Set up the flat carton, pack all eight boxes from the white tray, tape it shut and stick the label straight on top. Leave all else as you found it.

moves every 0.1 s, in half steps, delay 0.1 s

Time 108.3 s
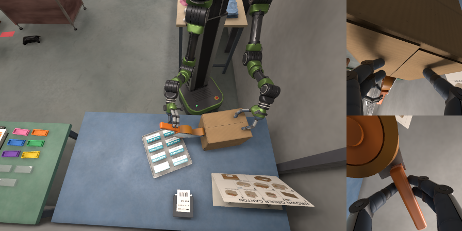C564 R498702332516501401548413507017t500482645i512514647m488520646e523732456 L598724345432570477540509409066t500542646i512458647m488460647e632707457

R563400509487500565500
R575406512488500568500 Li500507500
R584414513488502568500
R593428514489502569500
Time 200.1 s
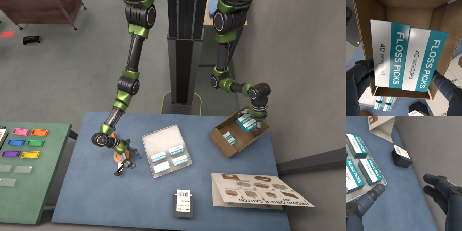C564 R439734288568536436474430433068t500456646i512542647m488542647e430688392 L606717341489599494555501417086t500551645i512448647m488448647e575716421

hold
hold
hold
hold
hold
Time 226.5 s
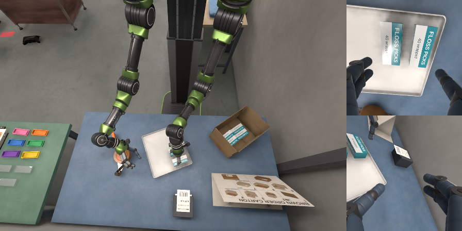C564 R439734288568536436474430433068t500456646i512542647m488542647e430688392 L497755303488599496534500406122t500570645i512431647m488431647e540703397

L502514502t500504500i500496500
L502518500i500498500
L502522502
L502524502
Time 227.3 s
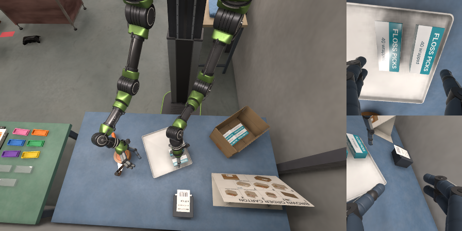C564 R439734288568536436474430433068t500456646i512542647m488542647e430688392 L497763303488599496534500406126t500574646i512426646m488426647e540703397

L502526502
L502528502
L502528502
L502528502
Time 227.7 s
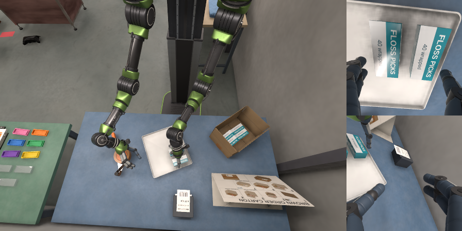C564 R439734288568536436474430433068t500456646i512542647m488542647e430688392 L496768303488599496534500406126t500574646i512426646m488426647e540703396

L502524502
L502518502
L502512500
hold
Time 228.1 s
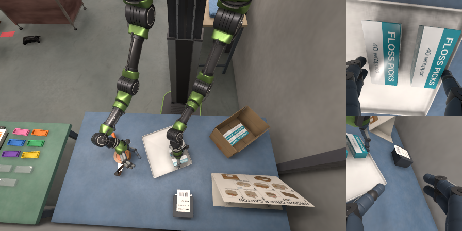C564 R439734288568536436474430433068t500456646i512542647m488542647e430688392 L497772303488599496534500406126t500574646i512426646m488426647e540703396

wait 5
L504498502
hold
hold
hold
Lt500496500i500505500m500504500
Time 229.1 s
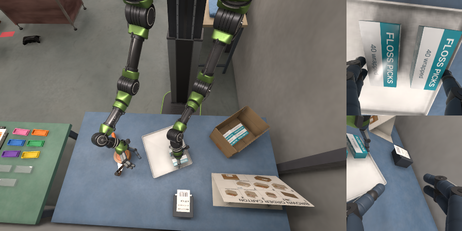C564 R439734288568536436474430433068t500456646i512542647m488542647e430688392 L497772303488599496534500406126t500574646i512426646m488426647e540703396

Lt500488500i500512500m500512500
Li500512500m500512500
Lt500489500i500511500m500511500
Lt500489500i500511500m500511500
Lt500489500i500512500m500511500
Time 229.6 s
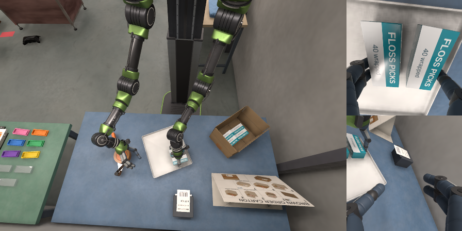C564 R439734288568536436474430433068t500456646i512542647m488542647e430688392 L497772303488599496534500406103t500561646i512441647m488441647e540703396

Lt500496500i500500499m500499500
Lt500496500i500502500m500502500
Lt500488501i500509501m500509501
Lt500475498i500520500m500521499
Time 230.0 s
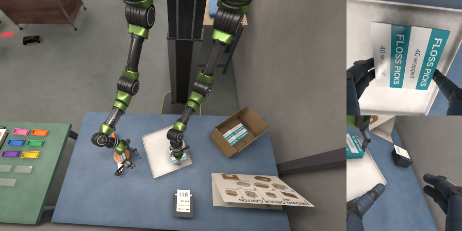C564 R439734288568536436474430433068t500456646i512542647m488542647e430688392 L497772303488599496534500406090t500553646i512446646m488446647e540703396

Lt500475498i500520500m500521500
Lt500475497i500521499m500522499
Lt500477498m500521499
Lt500479498i500519499m500519499
L502498502t500481499i500518500m500518500
Lt500482499i500516500m500516500
Lt500483500i500515500m500515500
Lt500484500i500514500m500514500
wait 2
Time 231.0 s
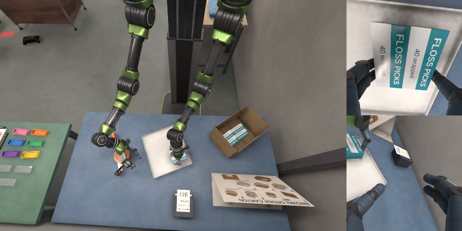C564 R439734288568536436474430433068t500456646i512542647m488542647e430688392 L497772303488599496534500406085t500551646i512449647m488448647e540703396

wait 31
L502494502
L502486502
L502470502
L504452502
L514434505
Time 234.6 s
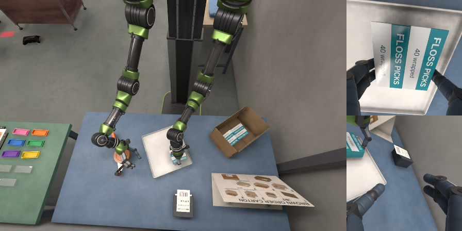C564 R439734288568536436474430433068t500456646i512542647m488542647e430688392 L497768303488599496534500406085t500551646i512449647m488448647e540703397

L528418505498500498500
L552410508496498498500
L572404511494496498500
L595406516494494498500
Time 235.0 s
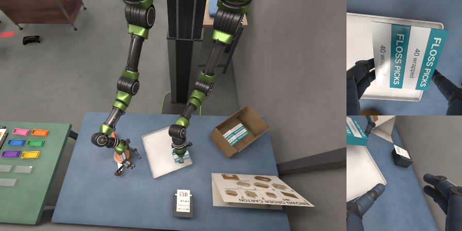C564 R439734288568536436474430433068t500456646i512542647m488542647e430688392 L504754304489599493535498406085t500551646i512449647m488448647e544706400

L611406519492494498500
L619408523492494498500
L623408525492494496500
L621408527494492496500
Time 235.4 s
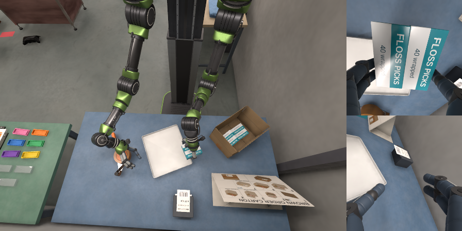C564 R439734288568536436474430433068t500456646i512542647m488542647e430688392 L523738307490599488538492408085t500551646i512449647m488448647e552711407

L621408531496492496500
L621412533496490496500
L625420537498490496500
L628432541500490498500
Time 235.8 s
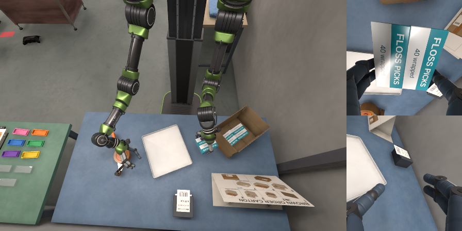C564 R439734288568536436474430433068t500456646i512542647m488542647e430688392 L544722312493599485543489410085t500551646i512449647m488448647e558713410

L632446548502490500500
L636464554504490502500
L640480558506488502500
L640492562508488502500
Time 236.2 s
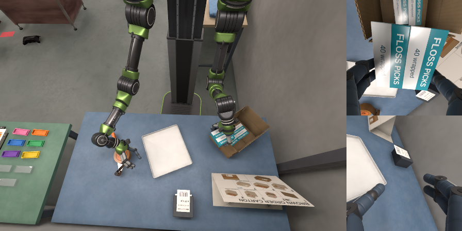C564 R439734288568536436474430433068t500456646i512542647m488542647e430688392 L567715321493599486549491413085t500551646i512449647m488448647e565714413

L639498564508488504500
L637502568508490504500
L635504570508490504500
L623504565508492502500
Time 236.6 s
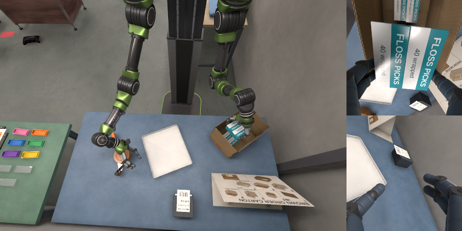C564 R439734288568536436474430433068t500456646i512542647m488542647e430688392 L591715333490599490554497416085t500551646i512449647m488448647e571715418

L606504556
L580502543504498500500
L555500532
L529498519
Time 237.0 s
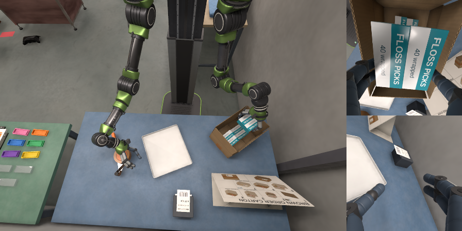C564 R439734288568536436474430433068t500456646i512542647m488542647e430688392 L607716341489599492556499417085t500551646i512449647m488448647e575716421

L512498508502500498500
hold
hold
L500498502
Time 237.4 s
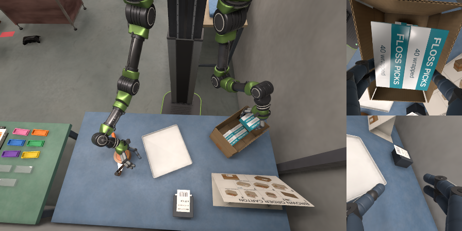C564 R439734288568536436474430433068t500456646i512542647m488542647e430688392 L608716342490599493556500417085t500551646i512449647m488448647e576716421

hold
hold
hold
hold
hold
Lt500483500
hold
hold
Lm500515500
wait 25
Lt500482500
hold
L500506502
L500520502t500482499i500514499
L500544502
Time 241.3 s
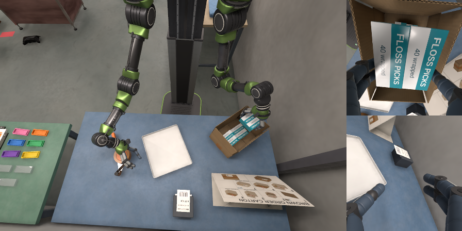C564 R439734288568536436474430433068t500456646i512542647m488542647e430688392 L608718342490599493556500417085t500551646i512449647m488448647e575716422

L500566502
L500590500
L500608500t500483500i500513500m500514500
L500620502t500484500
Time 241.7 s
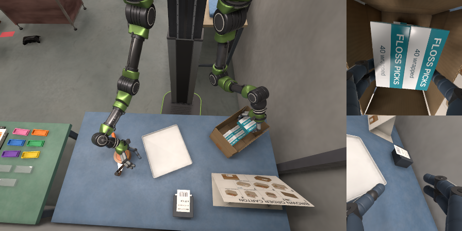C564 R439734288568536436474430433068t500456646i512542647m488542647e430688392 L608732341490599493556500417085t500551646i512449646m488448647e572717429

L500622504i500512500
L500610504m500513500
L500596502t500484500
L500574502
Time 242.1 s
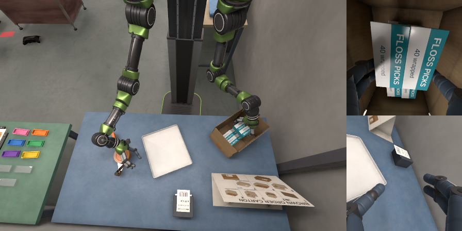C564 R439734288568536436474430433068t500456646i512542647m488542647e430688392 L608752341490599493556500417085t500551646i512449646m488448647e569718435

L500558502
L500540502
L500530502m500514500
L500520502
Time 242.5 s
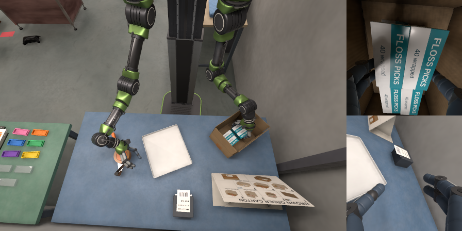C564 R439734288568536436474430433068t500456646i512542647m488542647e430688391 L608761341490599493556500417085t500551646i512449646m488448647e568718437

L500512502
hold
L500502502
hold
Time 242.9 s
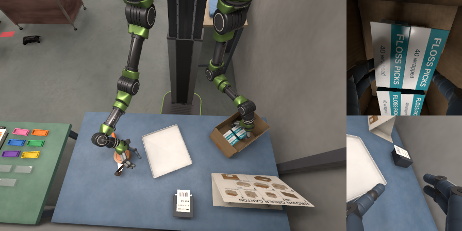C564 R439734288568536436474430433068t500456646i512542647m488542647e430688391 L608763341490599493556500417085t500551646i512449646m488448647e568718438

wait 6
Rt500505500i500495500m500495500 Lt500491500i500507500m500507500
Lt500499500i500501500m500501500
Rt500505500m500495500 Lt500501500i500499500m500499500
Rt500502500m500498500 L498498502t500502500i500498500m500498500
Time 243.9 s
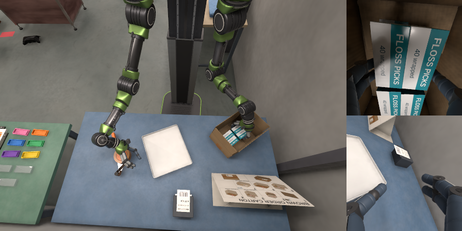C564 R439734288568536436474430433059t500461646i512537647m488537647e430688391 L608763341490599493556500417089t500553645i512447646m488446647e568718438

Rt500507499i500494499m500494499 Lt500503500i500497500m500497500
Rt500502500i500498500m500498500 Lt500507500i500493500m500494500
L500500502t500507500i500495500
Ri500501500 Lt500504500m500497500
Rm500501500
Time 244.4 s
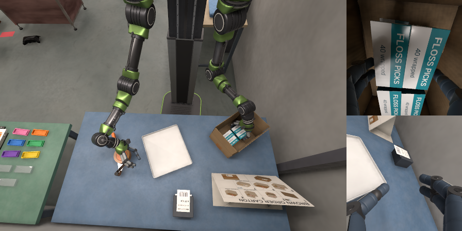C564 R439734288568536436474430433053t500464645i512535647m488535647e430688391 L608763341490599493556500417101t500560646i512441646m488441647e567718438

hold
L502496502
L502490502
L500478502
L500460502
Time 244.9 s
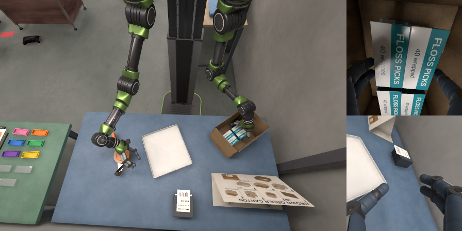C564 R439734288568536436474430433054t500464646i512535647m488536647e430688391 L608762341490599493556500417102t500560646i512441646m488441647e568718438

L500438502
L500412502
L500390500
R500498504498498500500 L498370500500500502500
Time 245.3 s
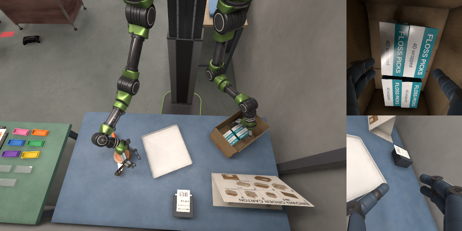C564 R439734288568536436474430433054t500464646i512535647m488536647e430688391 L608751342490599493556500417102t500560646i512441646m488441647e569718435

R502496506494496502500 L494368500500496506500
R504494510486490503500 L486378497499488514500
R505490514476480507500 L472400491497476526500
R507486520464470509500 L459424486496466538500
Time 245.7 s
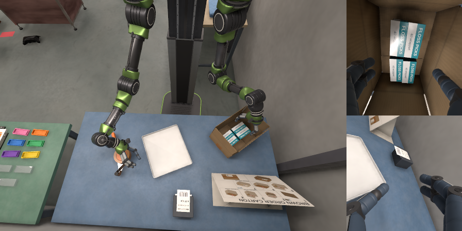C564 R440733289570534437478427436054t500464646i512535647m488536647e430689393 L606729341486599492560502420102t500560646i512441646m488441647e573717426

R509482526451464512500 L449444480494456546500
R511480530445460514500 L441460478496450552500
R513478533441456516500 L437468475496446556500
R515478535439456516500 L435474475498446558500
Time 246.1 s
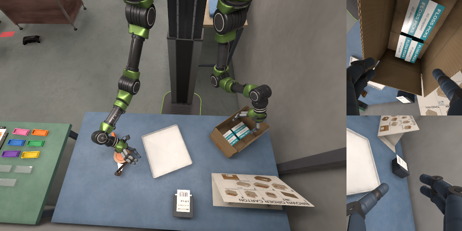C564 R441730294581522446495410456054t500464646i512535647m488536647e430692396 L597719337464591481576518438102t500560646i512441646m488441647e575716421

R515480535439456516500 L437476473500446558500
R513482535439456515500 L437476473502446558500
R511480534437456517500 L439476473504446558500
R511482534437458517500 L439478473506446558500
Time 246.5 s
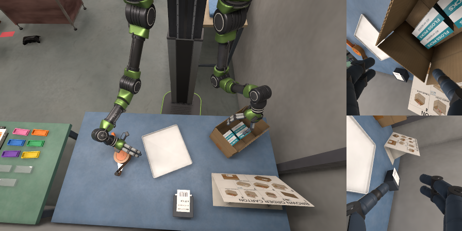C564 R444727299592513463511401492054t500464646i512535647m488536647e430694398 L585715331443575465582545464102t500560646i512441646m488441647e575716421

R513484535437458517500 L439478473508446558500
R513484533437458517500 L439480473508446560500
R513486533435458517500 L441482476510446560500
R511488532435460517500 L443484476514448559500
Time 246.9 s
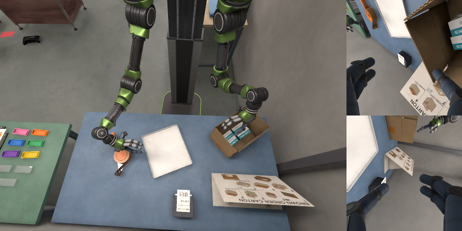C564 R446724305598513482518408534054t500464646i512535647m488536647e431696400 L574711326435554447568573492102t500560646i512441646m488441647e573716423

R511488530433460517500 L447486478518448559500
R511490530433460517500 L447492480520450559500
R511490528433460519500 L449496484524450557500
R511492528433462519500 L451500486526450555500
